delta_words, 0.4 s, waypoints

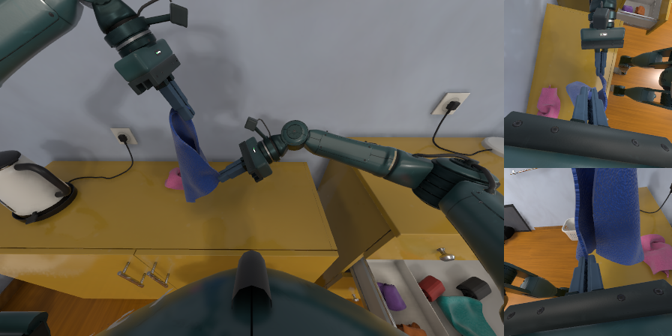R -76 318 309, -87 45 -21, -25 -3 97, 3. L -139 158 342, 38 92 4, -2 5 -100, 4. Base. Head 0 43. Camera 798, 0 68 73, 100 0 0

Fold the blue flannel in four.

R right 18 up 2 away 1 tipaway 1 cw 2 tipright 4 close 3 L right 1 down 5 near 2 tipnear 4 ccw 15 close 4 B500500500 E500500
